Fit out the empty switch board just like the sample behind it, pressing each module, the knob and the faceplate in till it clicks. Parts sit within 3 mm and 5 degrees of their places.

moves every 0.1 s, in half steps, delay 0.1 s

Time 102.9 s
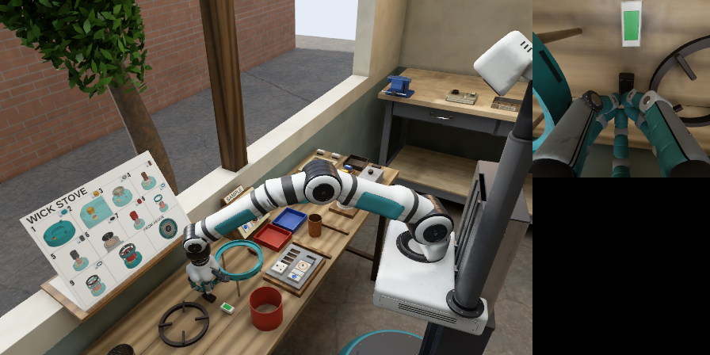C533 R437750464499599513400499496007t500488647i512496647m507509647r493510647l489496647e531645459

hold
hold
R499514504
R497530506
R499534504
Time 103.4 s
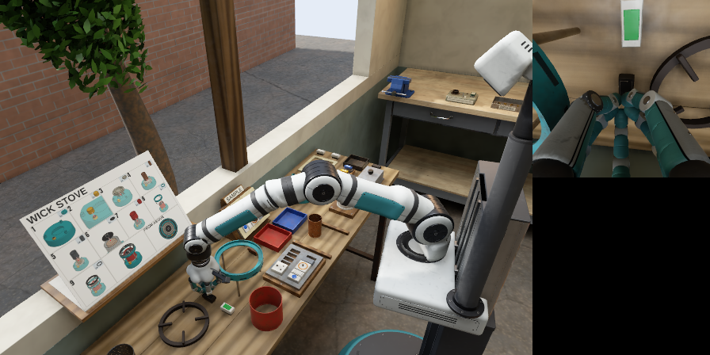C533 R437751465498599513400499496007t500488647i512496647m507509647r493510647l489496647e531645460

R500526502
R492512509
R485508516
R476508522i499501500
R471508526
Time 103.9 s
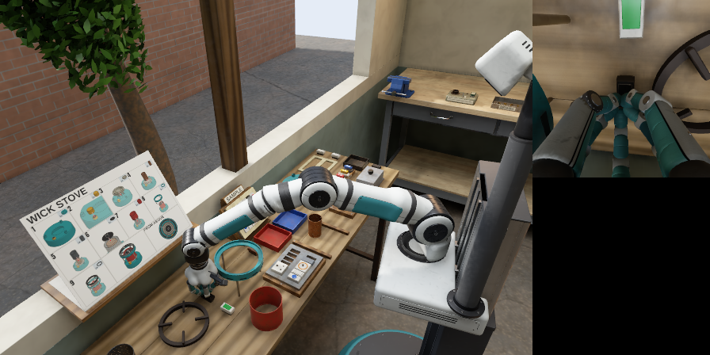C533 R434756467498599513400498496007t500488647i510496646m506509646r493510647l489496647e528651460

R469508525
R472508524i500501501m500500501
R474508522
R479506519
R490498512
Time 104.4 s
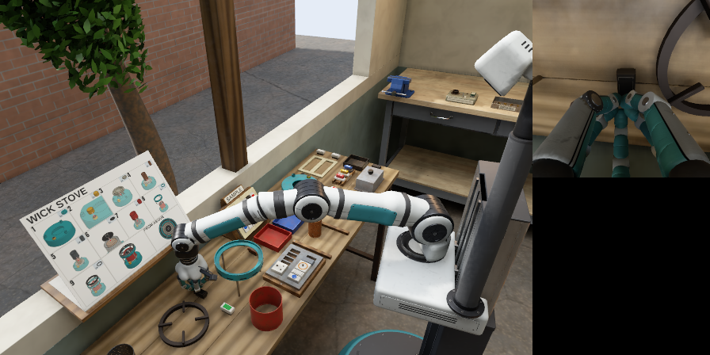C533 R425757473498599513400498496008t500488647i509497646m507510648r493510647l489496647e524663463

R501490506
R512478498i501500501
R517472493t500500499i501499500m500499498r500500499l500500499
R513478494t500496499i504498499m502502498r498503499l497499499
R506488499t500493499i507497499m504505498r496505499l494498499
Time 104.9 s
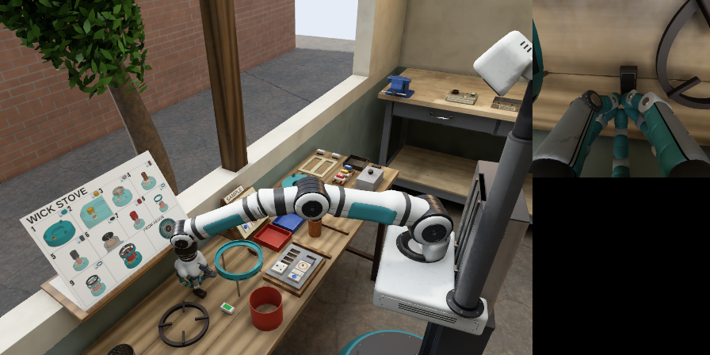C533 R426753472498599513400498496009t500488647i511497647m507510647r493510647l488496647e525661463

R502494500496504501500t500491500i510497500m506508500r495508500l491497500
R504496499491508503500t500489500i511496500m507509500r493509500l489496500
R504496499489510506500t500489500i512496500m507510500r493510500l488496500
R504496499489512506500t500489500i512496500m507510500r493510500l488496500
R504496499489512506500t500491500i510497500m506508500r494509500l490497500
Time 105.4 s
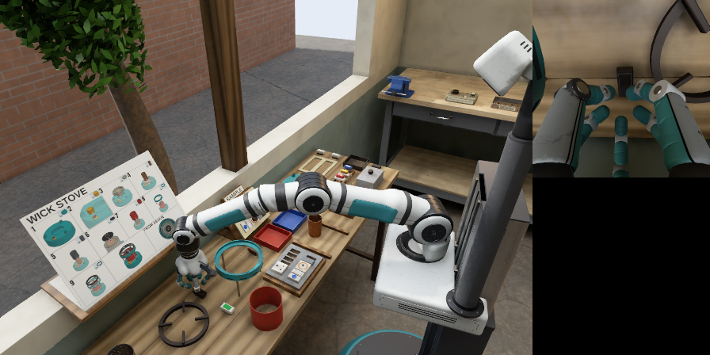C533 R426752472496600507400496502037t500473646i525492646m515521646r485521646l475492646e526658464

R502496500489510506500t500494500m504505501r496506501
R504496501489510506500
R504496501488512508500
R504498499488512508500
R504496499491510507500
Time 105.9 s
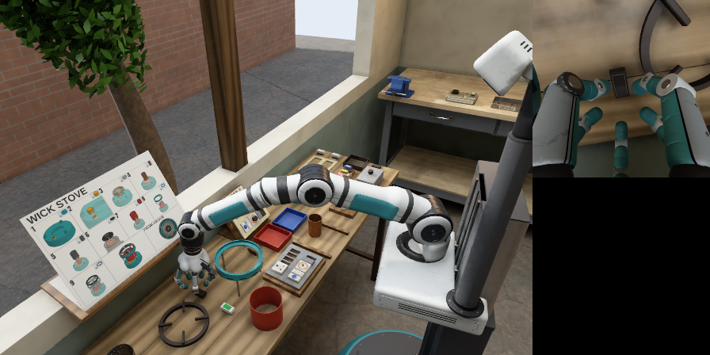C533 R426752471490599497401490514053t500465647i533489646m520528647r480528647l467490646e528653467

R504498499491510507500
R502496498488510508500
R502496500488510508500
R504498501490512509500
R504498499492512509500
